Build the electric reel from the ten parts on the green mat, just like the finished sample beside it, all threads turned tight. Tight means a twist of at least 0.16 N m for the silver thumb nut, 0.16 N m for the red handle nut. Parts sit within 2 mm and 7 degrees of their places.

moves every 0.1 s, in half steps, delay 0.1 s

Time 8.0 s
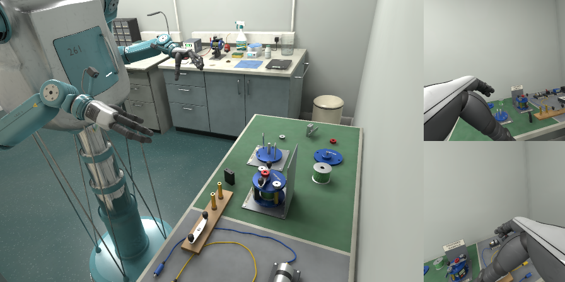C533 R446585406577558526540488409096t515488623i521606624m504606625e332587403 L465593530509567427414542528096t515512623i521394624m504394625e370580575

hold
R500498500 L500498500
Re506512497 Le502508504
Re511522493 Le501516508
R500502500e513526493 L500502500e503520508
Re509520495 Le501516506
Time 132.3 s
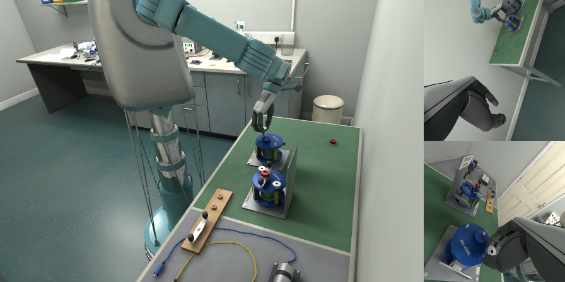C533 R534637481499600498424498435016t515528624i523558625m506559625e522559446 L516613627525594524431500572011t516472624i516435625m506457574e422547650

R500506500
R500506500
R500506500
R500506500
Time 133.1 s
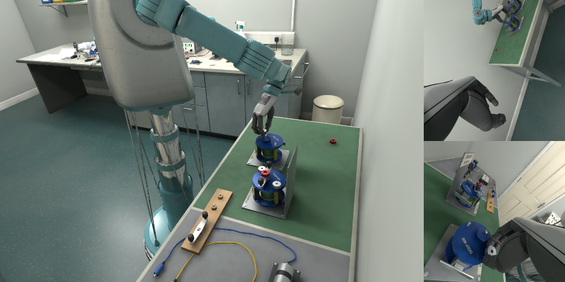C533 R534640481498600498424497435016t515528624i523558625m506559625e522560447 L516613627525594524431500572011t516472624i516435625m506457574e422547650

R500504500
Rt500512497i499494498m500494497
hold
hold
R500500500500508500500
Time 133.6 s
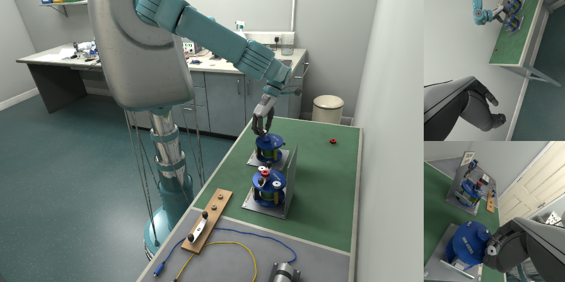C533 R534640481498600498424497435016t515528624i523558625m506559625e522561448 L516613627525594524431500572011t516472624i516435625m506457574e422547650

R500500500500522500500
R500500500500542500500
R500500500500558500500
R500500500500572500500
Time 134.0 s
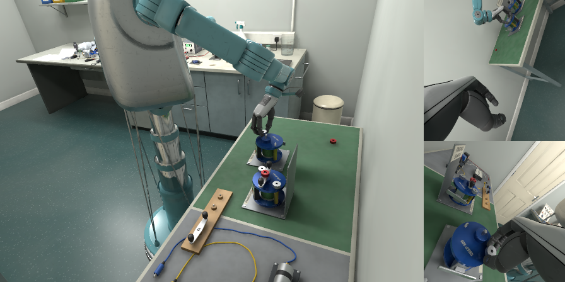C533 R534640481498600498414497448016t514528624i524558625m506559625e521561446 L516613627525594524431500572011t516472624i516435625m506457574e422547650

R500500502500582500500
R500500502500588500500
R500500500500588500500e478498447
R500500500500588500500
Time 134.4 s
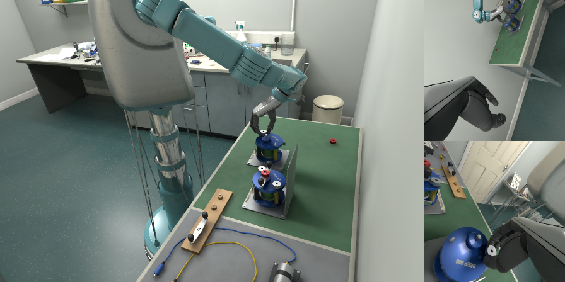C533 R534640481497600499400497504016t514528624i524558625m506560625e517563439 L516613627525594524431500572011t516472624i516435625m506457574e422547650

R500502500500586500500
R500502500500586500500t503512497
R500500500500582500500
R500500500500552500500
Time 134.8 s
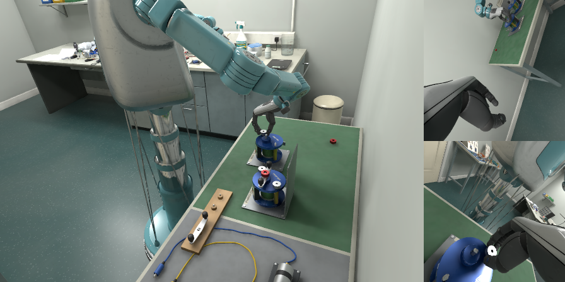C533 R534640482497600500423498563016t514528624i524558625m506560625e511562426 L516613627525594524431500572011t516472624i516435625m506457574e422547650

hold
R500500500500502500500
hold
hold
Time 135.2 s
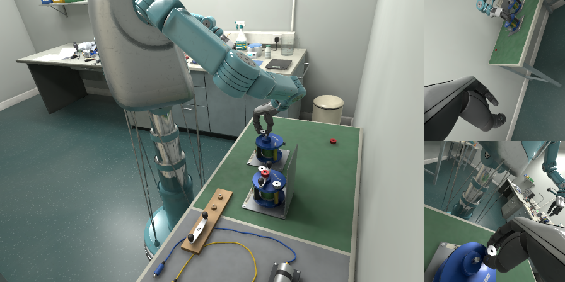C533 R534640482497600501439498579016t514528624i524558625m506560625e507561421 L516613627525594524431500572011t516472624i516435625m506457574e422547650

R500500498500496498500t502509498i499496499m500494498
R502498498498486496500t501503499i500499499m500498499e511494505
R502498498498450498500t500499500i500501500m500501500
R502500498500412498500t500498500m500501500
